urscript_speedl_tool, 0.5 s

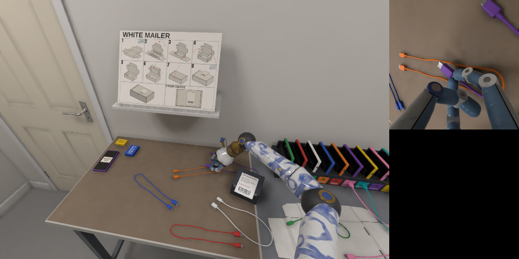R 89 692 616, -53 83 18, 78 56 -27, 14, tips 0 27 100, 9 2 144, -8 2 145. Base. Camera 722, 0 60 80, 100 0 0

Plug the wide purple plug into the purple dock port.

speedl(in_tool([0.000, -0.009, -0.012, 0.00, 0.00, 0.00]), a=5)
rq_move(255)
set_thumb([0.000, 0.000, -0.002])
set_index([-0.002, -0.001, 0.000])
set_middle([0.000, 0.000, 0.000])
set_base([0.000, 0.000, 0.000])
